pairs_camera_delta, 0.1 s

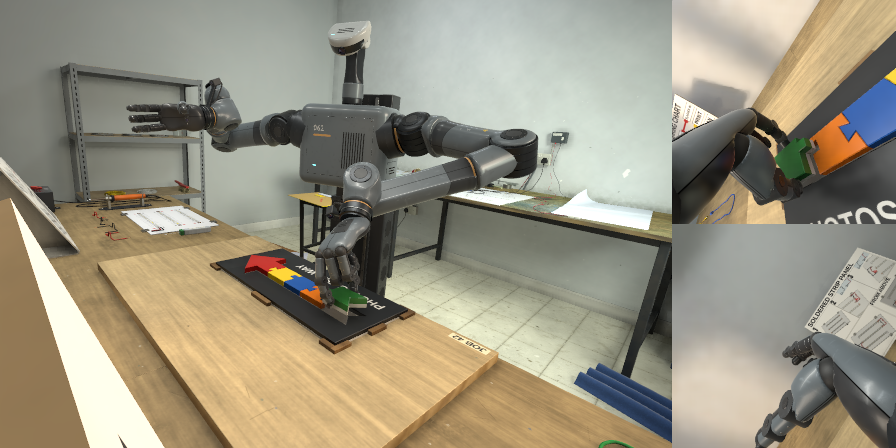R -412 -261 862, 2 28 -96, -100 8 0, 96, tips 17 -13 122, 29 106 124, 6 107 125, -18 107 121. L 12 124 669, 18 98 0, 60 -10 79, 29, tips 17 -14 124, 26 -73 125, 6 -45 63, -14 -43 56. Base. Camera 1209, 6 -96 -26

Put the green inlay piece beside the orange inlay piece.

R: position x=+0 y=+0 z=+0 | L: position x=+0 y=+4 z=+1 grip=-15 thumb thumb_x=+3 thumb_y=-14 thumb_z=-2 index index_x=-1 index_y=+14 index_z=-3 middle middle_x=+0 middle_y=+0 middle_z=+0 ring ring_x=+0 ring_y=-1 ring_z=+0 | base forward=+0 left=+0 turn_left=+0.0
